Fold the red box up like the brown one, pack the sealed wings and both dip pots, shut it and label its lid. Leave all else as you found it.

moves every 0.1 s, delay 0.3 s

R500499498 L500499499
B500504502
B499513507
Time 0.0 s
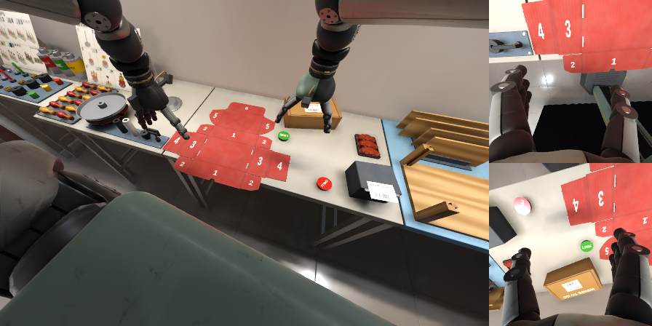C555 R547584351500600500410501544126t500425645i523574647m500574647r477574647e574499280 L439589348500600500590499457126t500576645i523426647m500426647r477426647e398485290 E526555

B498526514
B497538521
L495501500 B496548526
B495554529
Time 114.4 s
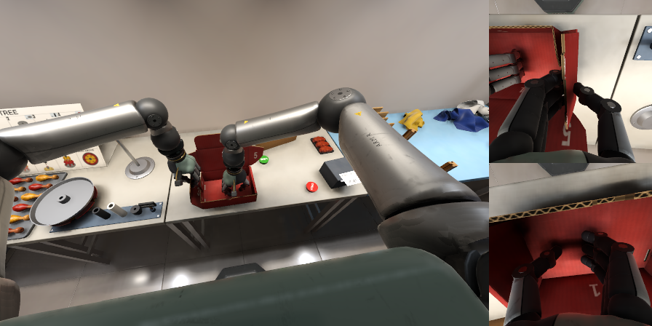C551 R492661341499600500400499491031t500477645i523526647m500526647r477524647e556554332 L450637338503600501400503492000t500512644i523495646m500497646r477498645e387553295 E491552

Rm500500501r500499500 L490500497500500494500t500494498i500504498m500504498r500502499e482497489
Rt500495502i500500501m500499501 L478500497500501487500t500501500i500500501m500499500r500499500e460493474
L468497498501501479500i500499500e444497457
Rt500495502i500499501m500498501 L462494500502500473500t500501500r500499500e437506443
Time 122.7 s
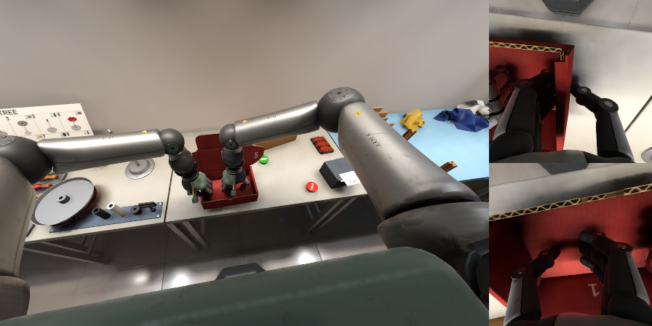C551 R492660342500600500400500491029t500474645i523523646m500522646r477523646e556554332 L456658333508600501402508482004t500507643i523485645m500485646r477485646e392559298 E491552

L501501500499500502500i500498500m500499500r500499500
L501501500499500502500t500501499i500496500m500497500r500497500
L501501500500500502500t500507499i500494500m500494500r500494500
Rr500499500 L501501500500500502500t500512500i500495500m500495500
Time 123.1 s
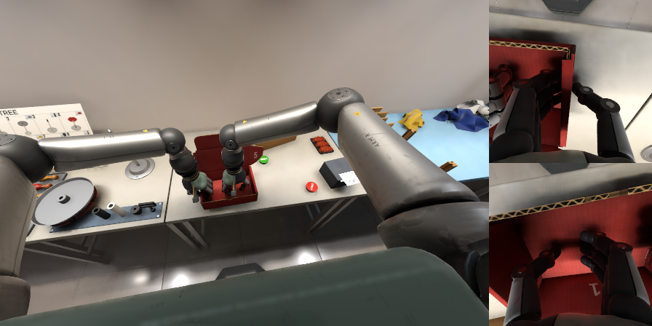C551 R492661342500600500400500491030t500476645i523524647m500523647r477523647e556554332 L456658334507600501402507482009t500511644i523484645m500484646r477484646e392558299 E491552

Lt500511501i500497501m500498501r500497501
L500501500499500501500t500507501i500500501r500500501
Lt500503501i500501501
Rt500495501 Li500502500m500501500
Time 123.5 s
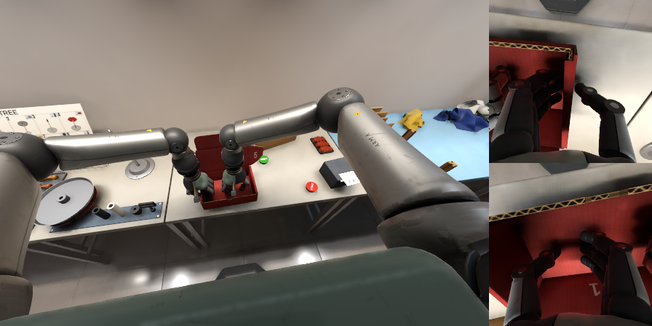C551 R492661342500600500400500491030t500476645i523524647m500523647r477523647e556554332 L456658334504600501402504483021t500518643i523478645m500479646r477479646e394558300 E491552

hold
Ri500503501 Li500501500
Rt500496502 L501499499
Rm500502501 L501493499501500496500
Rt500496502 L502486500502500490500t500499500i500501500m500502500r500502500
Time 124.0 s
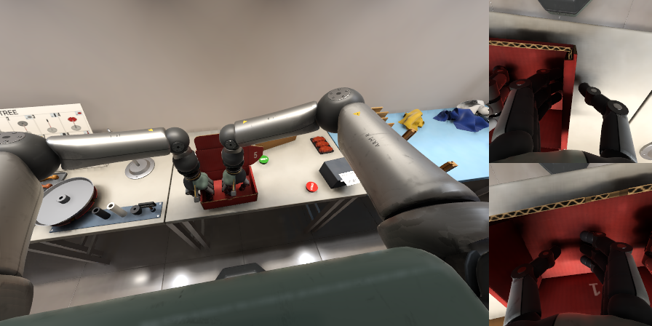C551 R492661342500600500400500491030t500475645i523523647m500523647r477523647e556554332 L456658334504600500402504482025t500522645i523479646m500479647r477479647e395558300 E491552

L501481499504500484500r500501500
Ri500502502 L500478498504500479500t500494498i500503499m500504499r500504499
L497478498504500474500t500501500i500499500m500501500r500501500
L494481499505500471500t500496499i500502500m500503499r500503499
